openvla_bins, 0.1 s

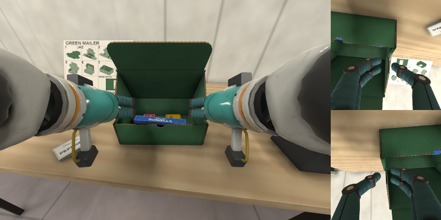R 105 0 277, -1 3 100, -100 -3 -1, 21, tips 0 -20 145, 12 18 146, -12 18 146. L -120 -2 274, -1 2 100, -100 5 -1, 21, tips 0 21 145, 12 -18 146, -12 -18 146. Base. Head 0 33. Camera 275, 0 -84 -55

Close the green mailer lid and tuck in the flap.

128 128 125 128 128 128 44 128 128 128 128 128 128 128 128 128 128 128 126 128 128 128 46 128 128 128 128 128 128 128 128 128 128 128 128 128 128
